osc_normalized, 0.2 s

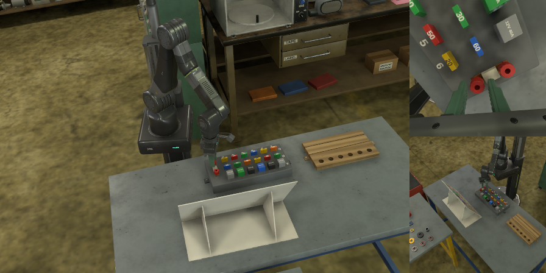R 401 252 87, 0 0 -100, 98 -17 0, 32. Base. Camera 1804 365 1406, -76 -7 -64, -2 100 -9

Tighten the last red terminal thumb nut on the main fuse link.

[0.000, 0.000, 0.000, 0.000, 0.000, 0.000, 0.43, 0.000, 0.000, 0.000]
